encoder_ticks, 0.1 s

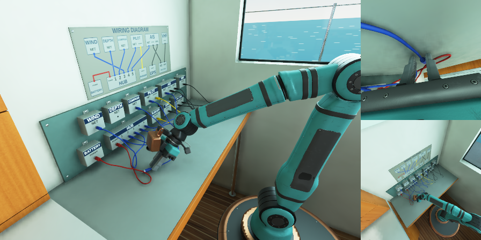R joints -14 -15 132 51 38 -78, 537 227 16, 39 59 -71, -84 55 0, 21. Camera 107 696 531, 47 -76 -44, -86 -51 -4
1891,1880,3551,2626,2484,1165,21

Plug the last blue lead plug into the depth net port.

1886,1896,3537,2635,2505,1135,21
